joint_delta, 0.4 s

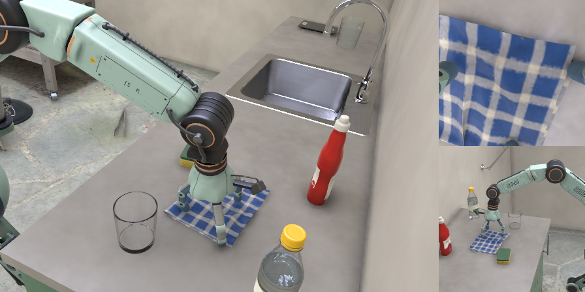R joints -11 35 71 10 58 121, 590 160 932, 7 19 -98, -41 -89 -20, 116, tips 0 -66 147, 58 33 146, -57 33 147. Torso joints 218. Camera 759 -344 1469, -28 78 -56, 91 40 11

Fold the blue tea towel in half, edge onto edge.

R498498508508502481518t500492500i510507500m493504500
